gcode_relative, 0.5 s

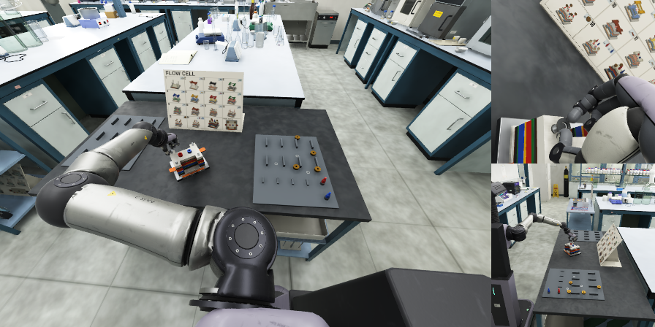R 408 -575 93, 0 0 -100, -7 -100 0, 4, tips 14 26 91, 15 49 92, 6 37 56, -8 35 50. Base. Head -86 49. Camera 57 -80 605, 5 -66 -75, -100 -7 0

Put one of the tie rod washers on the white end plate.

G91 G1 X0.4 Y0.0 Z-8.2 A0.0 B0.0 C0.0 S0.5
